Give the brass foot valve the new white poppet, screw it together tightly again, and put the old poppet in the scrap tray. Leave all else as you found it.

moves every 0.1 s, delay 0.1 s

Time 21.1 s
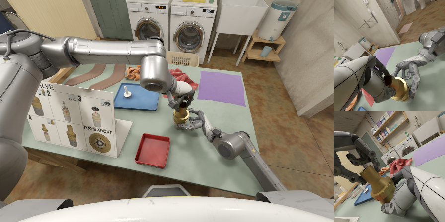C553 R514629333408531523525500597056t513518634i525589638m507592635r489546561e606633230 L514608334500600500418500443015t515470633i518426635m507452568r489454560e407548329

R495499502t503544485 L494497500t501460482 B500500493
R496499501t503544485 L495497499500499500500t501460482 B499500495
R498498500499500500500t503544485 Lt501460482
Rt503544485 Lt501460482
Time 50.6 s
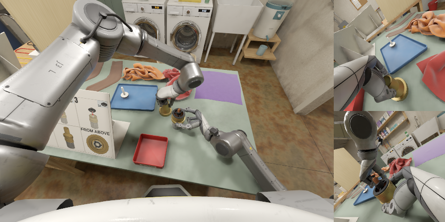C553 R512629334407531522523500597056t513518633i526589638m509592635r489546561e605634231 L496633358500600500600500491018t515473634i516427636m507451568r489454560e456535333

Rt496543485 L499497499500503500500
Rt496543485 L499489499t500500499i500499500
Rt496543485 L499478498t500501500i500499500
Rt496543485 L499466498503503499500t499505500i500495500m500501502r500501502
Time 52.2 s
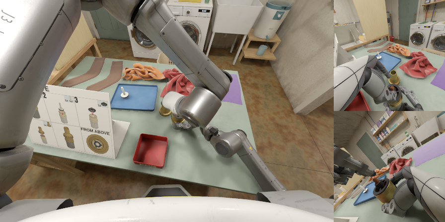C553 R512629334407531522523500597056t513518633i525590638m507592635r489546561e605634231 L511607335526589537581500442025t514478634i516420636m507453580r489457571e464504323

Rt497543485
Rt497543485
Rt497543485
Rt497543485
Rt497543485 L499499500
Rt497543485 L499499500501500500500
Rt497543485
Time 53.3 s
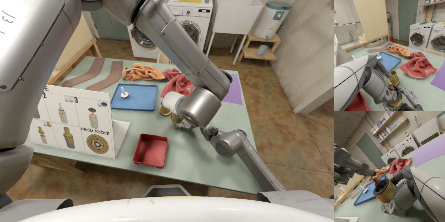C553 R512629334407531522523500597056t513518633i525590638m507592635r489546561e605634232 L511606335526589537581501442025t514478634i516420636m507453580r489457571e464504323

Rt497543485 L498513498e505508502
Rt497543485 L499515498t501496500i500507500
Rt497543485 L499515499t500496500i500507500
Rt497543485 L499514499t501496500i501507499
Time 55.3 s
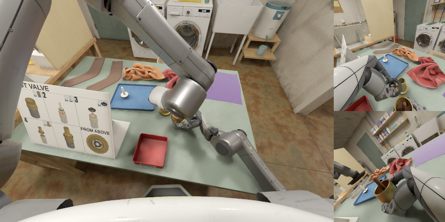C553 R512629334407531522523500597056t513518633i525590638m507592635r489546561e605634232 L494604337523589540586500450008t516468634i517435635m507452571r489455563e451501324

Rt496543485 L465539502500494500500t500494499i501505498
Rt496543485 L477540501500495500500t500493499i501507498
Rt496543485 L487541499500496500500t500491498i501508497m500500499r500499499
Rt496543485 L494541498500496501500t500490497i501509497m500499498r500499498
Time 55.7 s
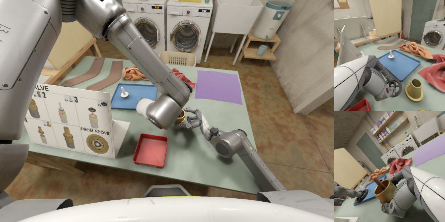C553 R513629334407531522523500597056t513518633i525590638m507592635r489546561e605634231 L484620338521589541590499456008t515468634i517435635m507452571r489454563e449511328

Rt496543485 L498540499500496501500t500489497i501510497
Rt496543485 L500536499500497500500t500489497m500500498
Rt496543485 L499530498500497499500t500490497m500500499e508528504
Rt496543485 L499521498t500490498r500500499e507518502
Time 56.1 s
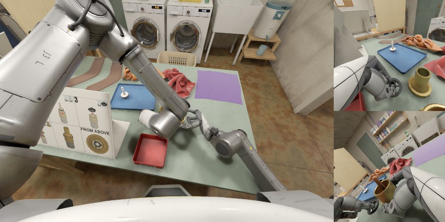C553 R512629334407531522523500597056t513518633i525590638m507592635r489546561e605634231 L483638338518589542592500461008t516468634i517436635m507452568r489454561e454530332

Rt496543485 L499513499t500490498i502510497e503514501
Rt496543485 L499506499t500491498i502509497e502507500
Rt496543485 Lt500494498i501506498e500502500
Rt496543485 Lt499496499i500504499m500500501r500500501
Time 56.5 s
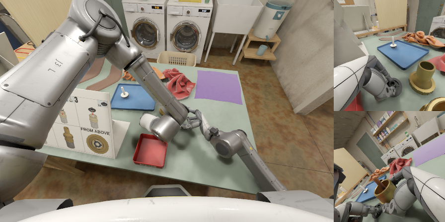C553 R512629334407531522523500597056t513518633i525590638m507592635r489546561e605634231 L483642338518589542592499461008t516468634i517436635m507451568r489454560e455533333

Rt496543485 Lt500496499m500501502r500501503
Rt496543485 Lt500497499i500503499r500501502
Rt496543485 L499499499500501500500t500499500i500501500m500500499r500500499
Rt496543485 L499499499500502500500t500501500i501500500
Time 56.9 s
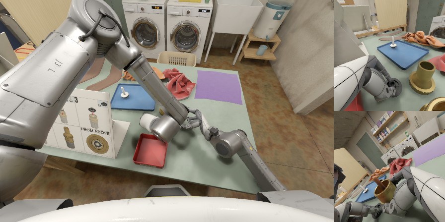C553 R512629334407531522523500597056t513518633i525590638m507592635r489546561e605634231 L483642338518589542592499461009t515469634i517435635m507452570r489454562e455533333

Rt496543485 L499498499501503500500i500499500m500499499
Rt496543485i500492500 L499494499
Rt496543485 L499483499500501500500t500501500i500499500
Rt496543485 L499470499500502500500t500503500i500497500
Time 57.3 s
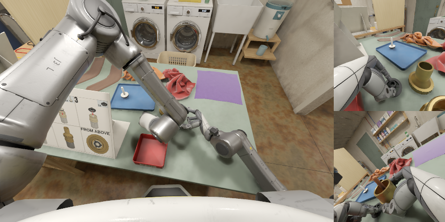C553 R512629334407531522523500597056t513518633i525590638m507592635r489546561e605634231 L483640338520589542591500458011t515470634i517434635m507451568r489454560e455532332

Rt496543485 L499457499500503500500t499505500i499493500m500502503r500501504
Rt496543485 L501448499500504500500t499503500i499493500m500500505r500502506
Rt496543485 L508445498500505500500t500501500m499501507r500502507
Rt496543485 L518449497500506500500i500498500m499500504r500501506e497455484
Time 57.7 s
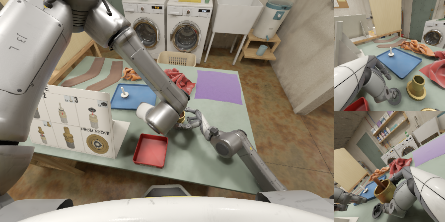C553 R513629334407531522523500597056t513518633i526590638m507592635r489546561e605634231 L483621337522589541589500454018t515474634i516427635m507452572r489456565e450516330

Rt496543485 L533458496500506500500m500500502
Rt496543485 L545469495500505500500m500500502r500500503
Rt496543485 L550479494500505500500
Rt495543485 L545488495500505500500m500500502
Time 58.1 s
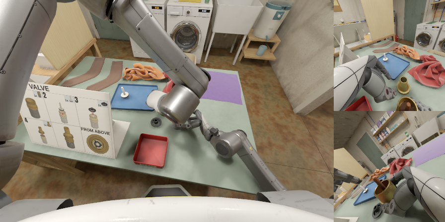C553 R512629334407531522523500597056t513518633i526590638m507592635r489546561e605634232 L502604336525589538584500446018t515474634i516425636m507453576r489456571e457501323

Rt495543485 L529502496500504500500m500500502
Rt495543485 L514510497500503499500m500500502
Rt495543486 L504508499m500500502
Rt495543485 L500502499500501499500m500500502
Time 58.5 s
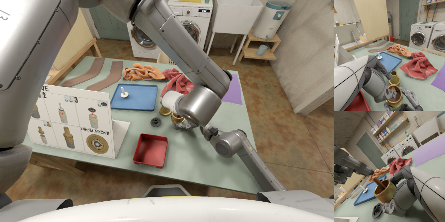C553 R512629334407531522523500597056t513518633i526590638m507592635r489546561e605634232 L511606335526589537582500442018t515474634i516425636m507453579r489456571e464504322

Rt495543485
Rt495543485
Rt495543485 L499502499t501498500i500503500
Rt495543486 L499510499t501495500i500505500
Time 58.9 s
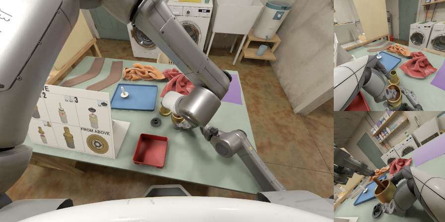C553 R512629334407531522523500597056t513518633i526590638m507592635r489546561e605634232 L511606335527589537581500442018t515473634i517426636m507453580r489456571e464504323

Rt495543486 L500516500i500505500
Rt495543485 L500518500t501496500i500505500e509513503
Rt495543485 L499515499t500497500i500505500
Rt495543485 L499508498t500497500i500506500
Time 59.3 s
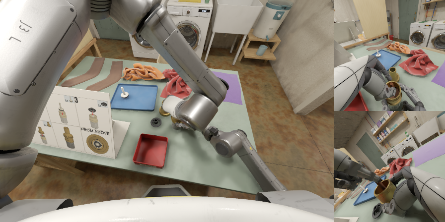C553 R512629334407531522523500597056t513518633i526590638m507592635r489546561e605634231 L511614335527589537581500442009t516468634i517432636m507453580r489456571e467509324

Rt495543485 Lt501496500i501506500
Rt495543485 Lt501496500i501506500
Rt495543485 Lt501496500i501506500
Rt495543485 Lt501496500i500503500
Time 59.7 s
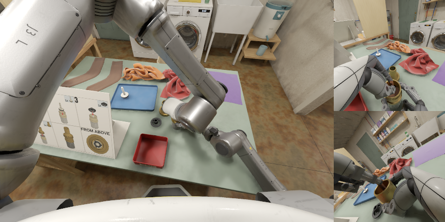C553 R512629334407531522523500597056t513518633i526590638m507592635r489546561e605634231 L511614335527589537581500442002t516464634i517438636m507453580r489456571e467510324

Rt495543485 Lt500497499i500505498
Rt495543486 Lt500493497i501509496m500500498r500500498
Rt495543485 L499496499t501489496i502512495m500500496r500500497
Rt495543485 L499486499t501489496r500500497
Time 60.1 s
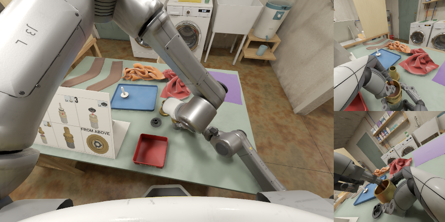C553 R512629334407531522523500597056t513518633i526590638m507592635r489546561e605634231 L511614335527589537581500442001t516464634i517440635m507453578r489456569e467509324

Rt495543485 L499475499t501489497m500500497r500500497
Rt495543485 L499468498500499500500t501489497m500500497r500500497
Rt495543485 L495468494500496500500t501489497m500500497r500500497
Rt495543485 L485479480500488500500t501489497m500500497r500500497
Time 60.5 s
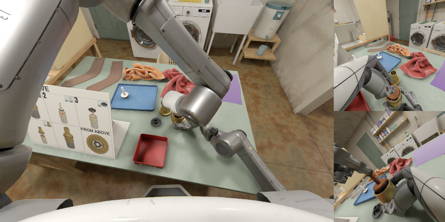C553 R512629334407531522523500597056t513518633i526590638m507592635r489546561e605634231 L511604335526589537582500443000t516463634i517441635m507453574r489456566e464503322

Rt495543485 L474491465500482500500t501489497m500500497r500499497
Rt495543485 L468502457501480500500t501489497m500500497r500499497e511505499
Rt495543485 L464509453500479501500t501489497m500500497e514511501
Rt495543485 L463513451500479501500t501489497m500499497r500499498e514516504
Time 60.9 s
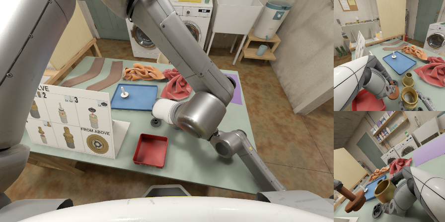C553 R512629334407531522523500597056t513518633i526590638m507592635r489546561e605634232 L499601320517589543594499465001t516463634i517441635m507453571r489455562e465500320

Rt495543485 L464514453500479501500t501489497e514521505
Rt495543485 L467519457499479501500t501489497r500499499e513527507
Rt495543485 L473526465499480501500t501489497r500499499
Rt495543485 L483535478499482500500t501489497
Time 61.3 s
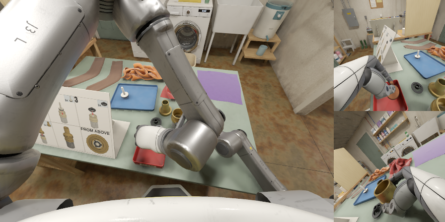C553 R512629334407531522523500597056t513518633i526590638m507592635r489546561e605634232 L483609300501589546600500499001t516463634i517440635m507452568r489454560e473512323

Rt495543485 L492540489499486500500t501489497
Rt495543485 L497537495t501489497
Rt495543485 L499530498500498500500t501489497
Rt495543485 L499522498t501489497
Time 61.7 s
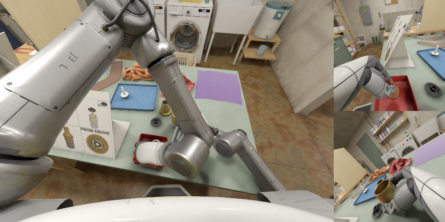C553 R512629334407531522523500597056t513518633i526590638m507592635r489546561e605634232 L481624298495589546599500511001t516463634i517440635m507452568r489454560e476524325

Rt495543485 L499515498t501489497
Rt495543485 Lt501489497
Rt495543485 L499501499t501489497
Rt495543485 Lt501489497
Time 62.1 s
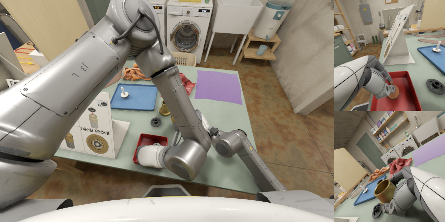C553 R512629334407531522523500597056t513518633i526590638m507592635r489546561e605634232 L481629298495589546599500511001t516463634i517440635m507452568r489454560e478530325

Rt495543485 Lt501489497
Rt495543485 Lt501489497
Rt495543485 Lt501489496
Rt495543485 Lt501489496
Rt495543485 L500500498t501489497
Rt495543485 Lt500489497
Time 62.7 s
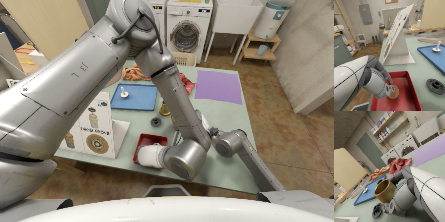C553 R512629334407531522523500597056t513518633i526590638m507592635r489546561e605634232 L481629298495589546599500511001t516463634i517440635m507452568r489454560e478530326

Rt495543485 Lt500489497i502510497
Rt495543485 L499499499t500489497
Rt495543485 Lt500490497i501509497
Rt495543485 Lt500496499i500505498
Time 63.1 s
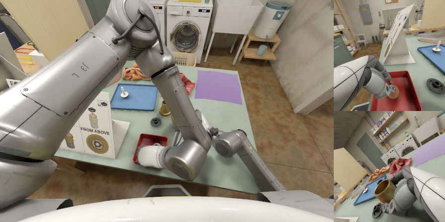C553 R512629334407531522523500597056t513518633i526590638m507592635r489546561e605634232 L481629297495589546599500511001t516463634i518440636m507452568r489454560e478530325

Rt495543485 L499499499500501500500t500501500i500500499
Rt495543485 L499499499500502500500
Rt495543485 L499498499500503500500t500501500i500499500
Rt495543485 L499488499
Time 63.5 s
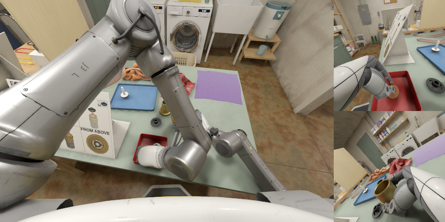C553 R512629334407531522523500597056t513518633i526590638m507592635r489546561e605634232 L481629298496589546600500509003t516465634i517439635m507452568r489454560e478530325

Rt495543485 L499474499t500502500i500498500
Rt495543485 L499463506t499505500i499494500m500500502r500501502
Rt495543485 L501458517501501500500t499508500i499489500m500501505r500501505
Rt495543485 L503470534t499508500i499489500m500501504r500503507
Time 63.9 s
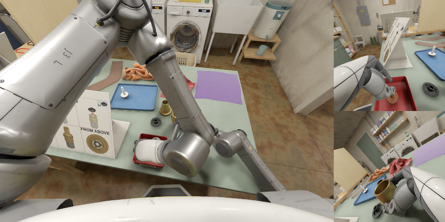C553 R512629334407531522523500597056t513518633i526590638m507592635r489546561e605634232 L482615301497589546600500507012t515470634i517432635m507452571r489455562e472517325

Rt495543485 L505490551t499504500m500503505r500502507
Rt495543485i499491499 L504502561501500500500t500501500m500502505r500501506
Rt495543485 L502505563502501500500e477496505
Rt495543486i499492500m500468490 L494505562m500500502e477497504
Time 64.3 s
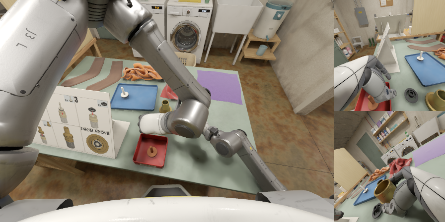C553 R512629334407531522523500597056t513518633i525589638m507592635r489546561e605634232 L484613322497589546600500507018t515474634i516425635m507455576r489457570e462513327

Rt495543485 L484505559502501500500m500499502r500500501
Rt495543485 L472505555
Rt495543485 L463505551502501500500
Rt495543485 L456505546m499499502
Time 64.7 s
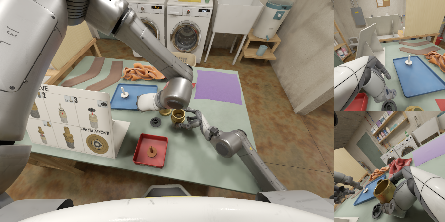C553 R512629334407531522523500597056t513518633i526589638m509592635r489546561e605634231 L476616347497588547600500506018t515474634i516425635m507454578r489457571e450512328

Rt495543485 L452505542502501499500
Rt495543485 L450505541
Rt495543485 L449506540501501500500
Rt495543485 L450505539501501501500e467503497
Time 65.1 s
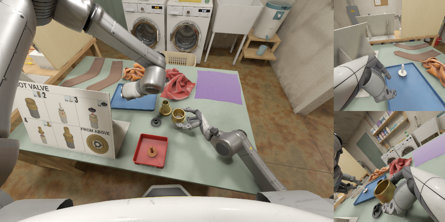C553 R513629334407531522523500597056t513518633i526589638m509592635r489546561e605634231 L456618365498588548600500505018t515473634i516425635m506453580r489457571e432513329

Rt495543485 L450505539502501500500e470504496
Rt495543485 L456504534502501500500
Rt495543485 L463503527
Rt495543485 L477501516
